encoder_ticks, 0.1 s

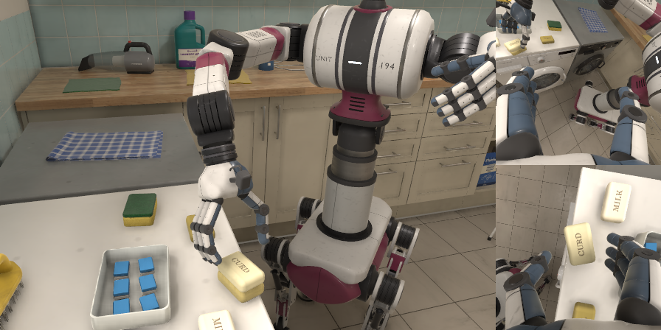R joints 99 7 72 42 118 58 -121, 755 -23 82, 23 37 -90, 86 -51 1, 86, tips 0 -53 145, 23 51 147, 0 51 147, -23 51 147. L joints 154 75 46 112 -26 -67 46, 441 228 329, 3 -82 -57, -94 -21 26, 126, tips 0 76 145, 23 -74 147, 0 -74 147, -23 -74 147. Torso joints 198. Camera 1243 257 505, -79 -43 -43, -48 87 2
3176,2130,2867,2525,3389,2704,669,86,0,-53,145,23,51,147,0,51,147,-23,51,147,3805,2897,2574,3323,1756,1289,2574,126,0,76,145,23,-74,147,0,-74,147,-23,-74,147,198

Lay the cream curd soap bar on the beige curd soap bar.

3263,2217,2818,2751,3342,2648,878,89,0,-55,145,23,52,147,0,52,147,-23,52,147,3805,2896,2574,3324,1756,1289,2574,126,0,76,145,23,-74,147,0,-74,147,-23,-74,147,198
